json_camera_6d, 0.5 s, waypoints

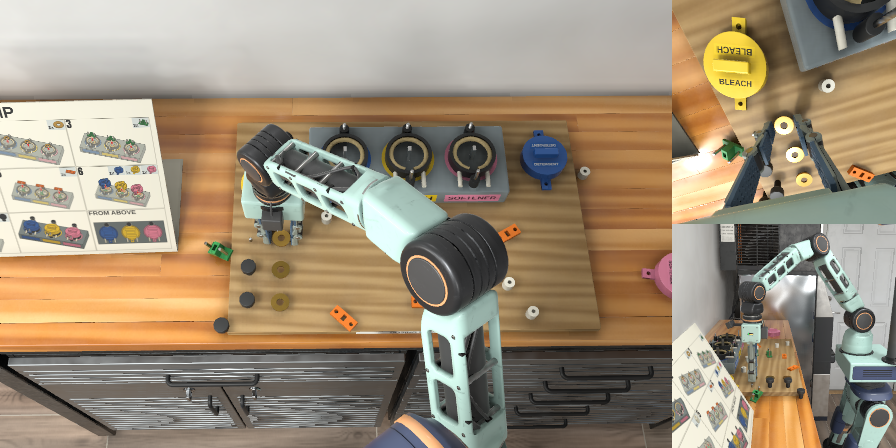R -97 17 1303, 0 41 91, 100 5 -2, 36. Base. Camera 1239, 1 -42 -91
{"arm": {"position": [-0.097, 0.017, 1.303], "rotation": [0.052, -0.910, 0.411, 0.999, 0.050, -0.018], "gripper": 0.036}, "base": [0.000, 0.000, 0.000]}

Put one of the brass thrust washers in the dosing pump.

{"arm": {"position": [-0.085, -0.008, 1.284], "rotation": [0.052, -0.910, 0.411, 0.999, 0.049, -0.018], "gripper": 0.022}, "base": [0.000, 0.000, 0.000]}
